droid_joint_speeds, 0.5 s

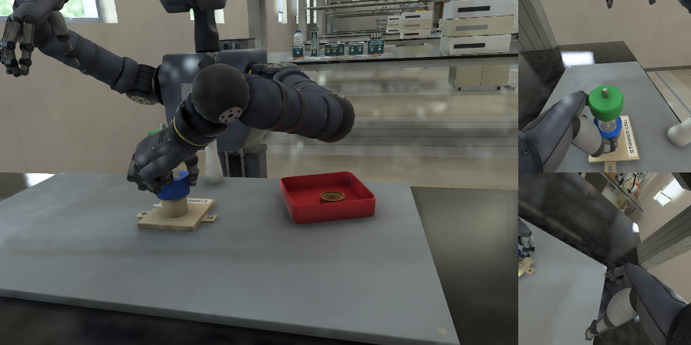R joints 126 27 -83 92 -91 96 -115, 519 -71 261, 0 0 -100, 100 0 0, 96, tips 15 -12 123, 21 106 124, 4 106 125, -13 107 122, -28 104 102. L joints 83 39 -61 61 120 -97 -25, 563 204 71, -49 -23 -84, -42 91 0, 50, tips 15 -14 124, 24 -79 125, 7 -79 125, -10 -41 57, -22 -41 52. Torso joints 662. Camera 1058 588 301, -86 -38 -35, -39 92 -6

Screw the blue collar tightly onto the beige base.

[0.00, -0.01, 0.00, -0.02, 0.00, 0.00, -0.01, 0.00, 0.000, 0.000, 0.000, 0.000, 0.000, 0.000, 0.000, 0.000, 0.000, 0.000, 0.000, 0.000, 0.000, 0.000, 0.000, 0.12, -0.20, -0.14, -0.33, 0.06, -0.27, -0.37, 0.38, 0.001, 0.038, 0.003, 0.001, -0.023, 0.001, 0.000, -0.023, 0.002, 0.002, 0.002, 0.002, 0.000, 0.000, 0.000, -0.005]
